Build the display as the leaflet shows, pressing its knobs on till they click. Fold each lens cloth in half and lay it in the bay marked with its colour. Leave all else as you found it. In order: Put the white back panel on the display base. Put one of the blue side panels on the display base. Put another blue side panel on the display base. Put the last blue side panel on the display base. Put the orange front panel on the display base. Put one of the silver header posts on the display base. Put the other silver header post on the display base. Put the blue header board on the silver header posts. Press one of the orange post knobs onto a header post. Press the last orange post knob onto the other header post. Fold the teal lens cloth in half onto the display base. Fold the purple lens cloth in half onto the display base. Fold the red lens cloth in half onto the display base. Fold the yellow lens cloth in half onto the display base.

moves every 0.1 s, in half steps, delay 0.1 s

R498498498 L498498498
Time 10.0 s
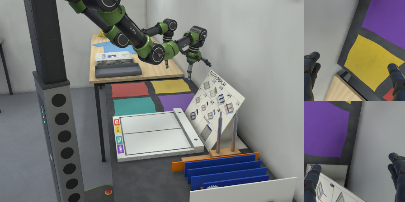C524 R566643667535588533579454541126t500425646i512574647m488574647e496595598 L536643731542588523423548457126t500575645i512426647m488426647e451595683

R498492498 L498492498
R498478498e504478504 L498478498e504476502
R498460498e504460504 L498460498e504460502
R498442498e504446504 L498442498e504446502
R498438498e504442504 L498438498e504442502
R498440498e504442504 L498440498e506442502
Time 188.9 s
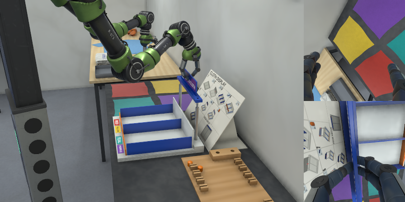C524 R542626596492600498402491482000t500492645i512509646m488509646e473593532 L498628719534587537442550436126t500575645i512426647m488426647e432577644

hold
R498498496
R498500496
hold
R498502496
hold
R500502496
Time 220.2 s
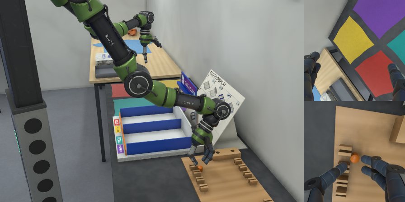C524 R546686508500600500592500539026t500478646i512521647m488521646e484595503 L499628719534587537442550436126t500575645i512426647m488426647e432576645

R498518500
R496522500
R496524500
R498524500500502500500
R498522498
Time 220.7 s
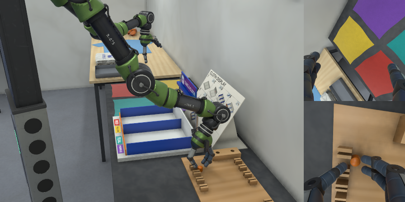C524 R546691508500600501593500538026t500478646i512521647m488521646e487594503 L499628719534587537442550436126t500575645i512426647m488426647e432576645

R498518498
R498512498
hold
hold
R498500500
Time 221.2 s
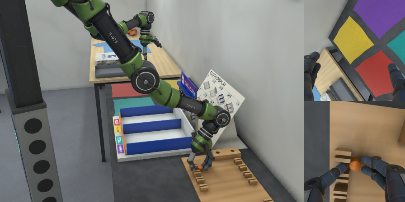C524 R546694508499600501593500537026t500478646i512521647m488521646e490592504 L499628719534587537442550436126t500575645i512426647m488426647e432576645

hold
hold
hold
Rt500505500i500494500m500496501
hold
Rt500505500i500494500m500495500
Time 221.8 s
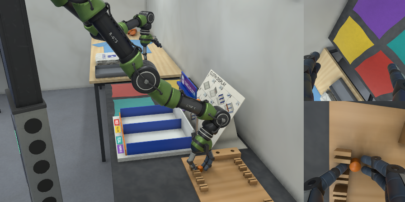C524 R546695508500600501593500537024t500479646i512520647m488520646e491592504 L499628719534587537442550436126t500575645i512426647m488426647e432576644

Rt500505500i500494500m500494500
Rt500503500i500497500m500494500
Rt500500499i500499500m500494500
Rt500506498i500494498m500496498
Rt500515493i500487495m500490495
